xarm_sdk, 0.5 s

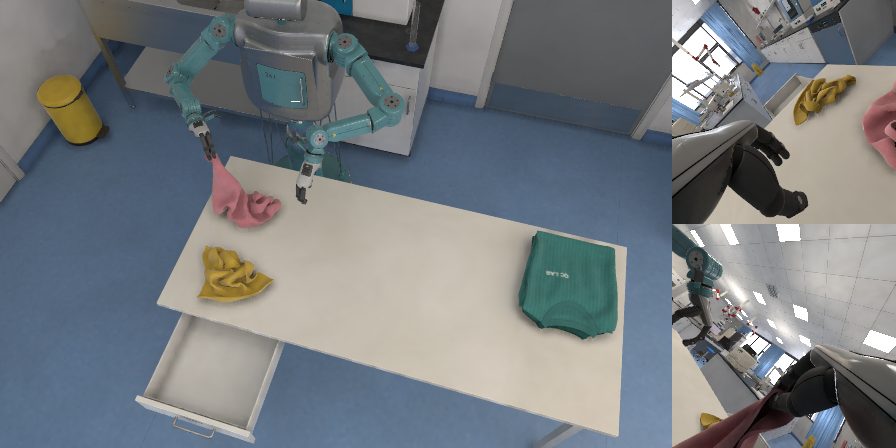R 538 -120 1096, 61 50 -62, 48 38 79, 0, tips 17 40 125, 22 52 126, 4 49 126. L 551 237 1023, 0 0 -100, -100 5 0, 50, tips 15 -14 124, 21 -79 126, 4 -79 125. Base. Camera 1597 725 2678, -49 -18 -85, -30 95 -3
right.set_servo_cartesian([538.0, -119.9, 1096.3, 128.1, -0.4, 128.8])
right.set_gripper_position(0)
right.move_thumb(16.5, 40.4, 125.2)
right.move_index(22.2, 51.9, 125.9)
right.move_middle(4.4, 48.7, 126.0)
left.set_servo_cartesian([550.6, 236.7, 1023.2, 180.0, 0.0, -92.8])
left.set_gripper_position(443)
left.move_thumb(15.1, -14.2, 124.3)
left.move_index(20.7, -79.4, 125.9)
left.move_middle(4.1, -79.1, 124.9)
base.move(0.0, 0.0, 0.0)

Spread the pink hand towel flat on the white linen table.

right.set_servo_cartesian([540.8, -109.3, 1160.3, 125.6, 0.4, 124.8])
right.move_thumb(19.3, 78.1, 104.7)
right.move_index(18.1, 27.1, 112.9)
right.move_middle(5.7, 35.3, 117.6)
left.set_servo_cartesian([550.7, 236.6, 1023.2, 180.0, 0.0, -92.8])
left.set_gripper_position(440)
left.move_thumb(15.2, -14.1, 124.3)
left.move_index(20.7, -79.3, 125.9)
left.move_middle(4.1, -79.4, 124.9)
base.move(0.0, 0.1, 0.0)
